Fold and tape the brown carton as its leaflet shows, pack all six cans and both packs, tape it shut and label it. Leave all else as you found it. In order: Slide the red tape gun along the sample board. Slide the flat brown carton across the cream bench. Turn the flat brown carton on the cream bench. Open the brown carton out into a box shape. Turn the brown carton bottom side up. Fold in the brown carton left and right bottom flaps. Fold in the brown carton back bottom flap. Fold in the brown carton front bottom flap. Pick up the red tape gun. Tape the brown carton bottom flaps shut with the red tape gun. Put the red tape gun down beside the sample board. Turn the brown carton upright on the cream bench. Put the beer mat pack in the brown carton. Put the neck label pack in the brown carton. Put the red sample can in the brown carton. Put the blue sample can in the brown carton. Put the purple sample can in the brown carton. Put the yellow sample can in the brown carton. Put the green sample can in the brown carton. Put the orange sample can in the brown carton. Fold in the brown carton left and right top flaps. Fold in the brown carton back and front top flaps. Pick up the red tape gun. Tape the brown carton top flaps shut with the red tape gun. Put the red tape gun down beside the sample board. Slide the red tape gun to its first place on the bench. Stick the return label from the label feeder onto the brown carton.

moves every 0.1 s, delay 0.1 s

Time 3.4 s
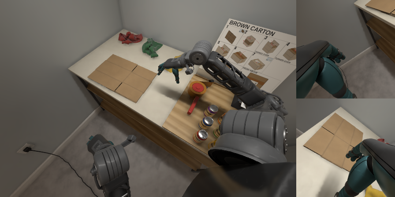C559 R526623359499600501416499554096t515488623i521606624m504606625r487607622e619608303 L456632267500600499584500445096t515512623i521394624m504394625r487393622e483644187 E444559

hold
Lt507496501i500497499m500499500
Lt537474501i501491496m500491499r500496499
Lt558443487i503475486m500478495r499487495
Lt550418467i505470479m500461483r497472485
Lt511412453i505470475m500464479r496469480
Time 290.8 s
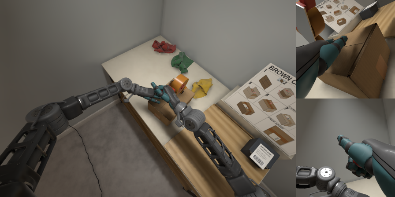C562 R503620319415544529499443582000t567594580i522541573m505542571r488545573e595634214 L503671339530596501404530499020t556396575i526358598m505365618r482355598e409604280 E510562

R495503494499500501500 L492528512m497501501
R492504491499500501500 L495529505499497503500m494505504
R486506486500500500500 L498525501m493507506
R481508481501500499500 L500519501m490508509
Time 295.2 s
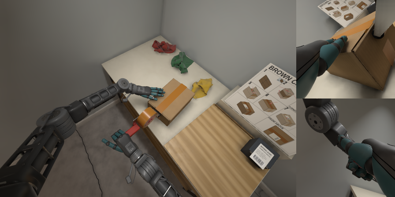C562 R456653274431556546473421555000t566595579i522542572m505540570r489541572e562646178 L502678344535593504407535496030t556396575i527356597m504346601r483355598e413610278 E510562

R500515500 Li498506507
R500514501 Li498506506
R500509501 Li498507506
R501503500 Li498506505r498503504
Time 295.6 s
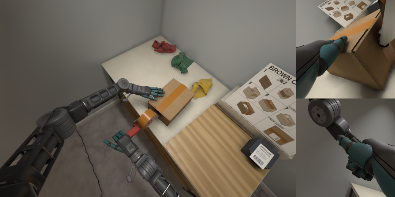C562 R456659275432556547473421555000t566595579i522542572m505540570r489541572e562646179 L502678344535593504407536496029t556396575i527357598m504347602r483356598e413610278 E510562

Li498505505
Li498505504m497519516
R501498500 Li498505503r499502503
R505489503499500499500 Li498504502r499502501
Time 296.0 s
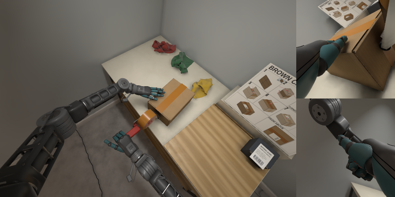C562 R456659275431556546473421555000t566595579i522542572m505540570r489541572e562646179 L502678344536593504407536496029t556396575i527357598m504347602r482356599e413610278 E510562

R509479508496500502500 Li498503501r499502502
R513470512493500506500 Li498505503r499503504
R515466515492500507500r499502494 Lr499502502
R517465516492500508500 Li498504503m497520518
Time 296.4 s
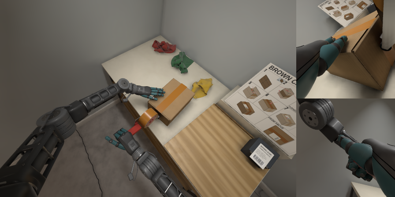C562 R459650278427554542479424562000t566595579i522542572m505539570r489540573e564646181 L502678344535594504407535495029t556396575i526357596m504346601r482355598e413610278 E510562

R518466518491500508500 Li498503503r499502501
R520469518491499508500r500502494 Li499504505r499503502
R519471518491499508500 Lr499505504
R520473519492500508500 Lm497522520
